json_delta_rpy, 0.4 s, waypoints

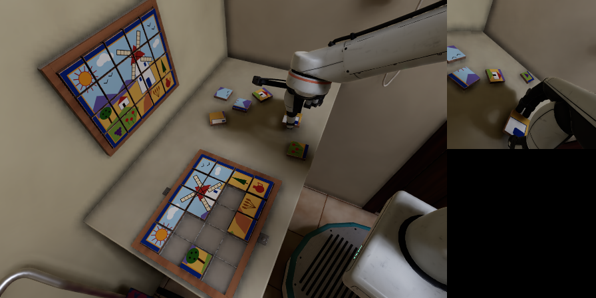R 534 -102 885, 1 0 -100, 39 -92 0, 50, tips 21 32 176, 33 103 178, 9 102 178, -15 60 79, -31 59 72. Base. Camera 291 413 1437, 46 -39 -79, -72 -69 -8

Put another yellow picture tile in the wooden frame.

{"arm": {"position": {"x": -17.4, "y": 150.5, "z": 19.4}, "rotation": {"roll": 0.1, "pitch": 0.3, "yaw": -3.3}, "grip": 0.26, "thumb": {"thumb_x": 1.1, "thumb_y": 17.0, "thumb_z": -3.2}, "index": {"index_x": -0.8, "index_y": -7.9, "index_z": -1.3}, "middle": {"middle_x": -0.2, "middle_y": -8.0, "middle_z": -2.1}, "ring": {"ring_x": -0.3, "ring_y": 0.5, "ring_z": -0.3}, "little": {"little_x": 0.6, "little_y": -0.1, "little_z": -0.1}}, "base": {"forward": -0.2, "left": -0.2, "turn_left": 0.0}}
